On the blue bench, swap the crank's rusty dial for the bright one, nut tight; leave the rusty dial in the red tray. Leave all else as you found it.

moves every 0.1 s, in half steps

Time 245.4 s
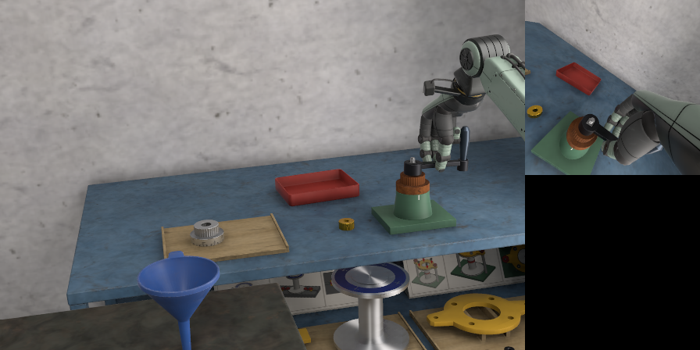C518 R583611602493600499483500598016t520537649i531573650m508572650r487548579e622586498

Rt500499500m500495500
Rt500509497i499494498m500497498r500501499
Rt501519494i498489497m499493496r500500497
Rt502527490i497486495m499489494r500500496
hold
Ri498486495m499488495r500500497
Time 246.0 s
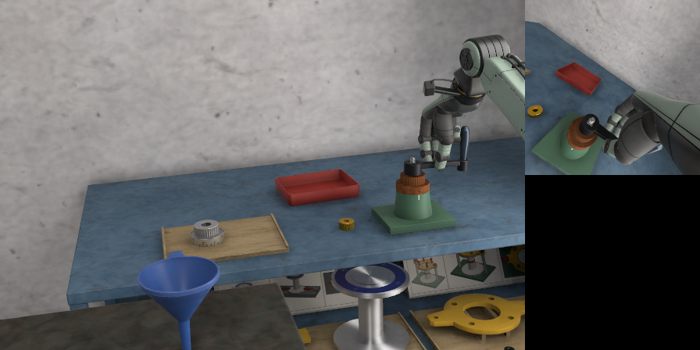C518 R583611602493600499483500598012t519540648i530571650m508570649r487548576e622586498

Rt503525491r500500497
Rr500500497
Rr500501497
Rr500501497
R500496500
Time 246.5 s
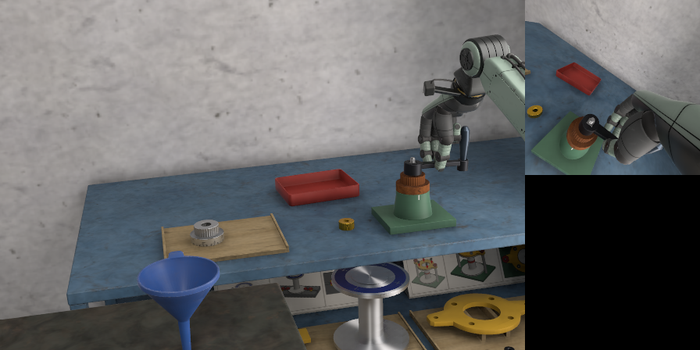C518 R583611602493600499483500598011t520540648i531571650m507570650r487549571e622586498

R500482500r500501497
R500464500
R500454500
R500456500m500488494r500502499
R502460510499500497500
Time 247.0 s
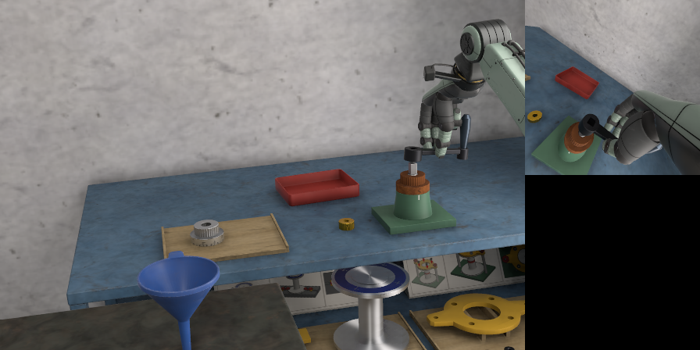C518 R583604602493600499483500598011t519540648i531571650m507570650r487550568e621586501

R507474525502500496500
R515508546502502496500
R523542562502502495500
R525560568503502493500
R524564570505502493500
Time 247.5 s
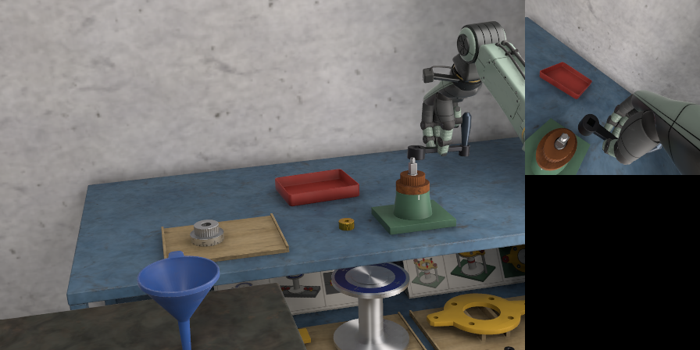C518 R587608615497600500484499599011t519540648i531570650m509570650r487552567e619585509

R523568567505502493500
R522570564504502495500
R521566557504502495500
R518558547
R512540533
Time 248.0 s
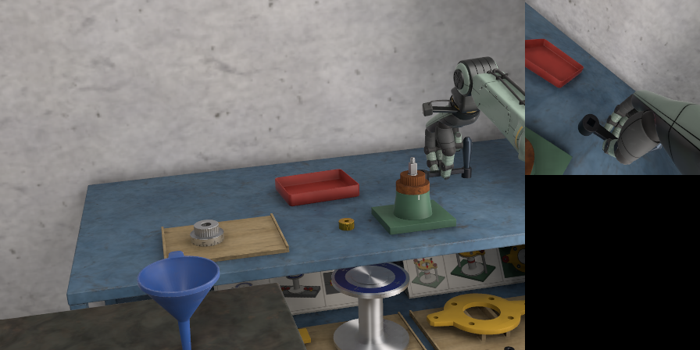C518 R593627632502600502485498599011t519540648i531570650m509570650r487552567e618583518

R506524520505500498500
R504510511
R503504503
hold
R500498500
